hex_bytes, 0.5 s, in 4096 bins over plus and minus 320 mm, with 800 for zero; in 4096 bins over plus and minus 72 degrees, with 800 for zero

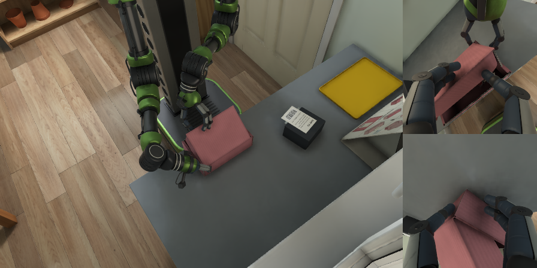R -106 1077 489, 31 92 24, -94 26 24, 53, tips 0 -36 145, 12 34 147, -12 34 147. L -98 977 611, 26 67 -70, -88 46 11, 42, tips 0 30 144, 12 -25 145, -12 -34 146. Base. Camera 1845, -8 86 51, 100 9 0

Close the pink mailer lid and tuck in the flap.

8008008008008008009678008078078008008008008008007F081380583A7F1802AB98008308118007E18068007E580D800800800
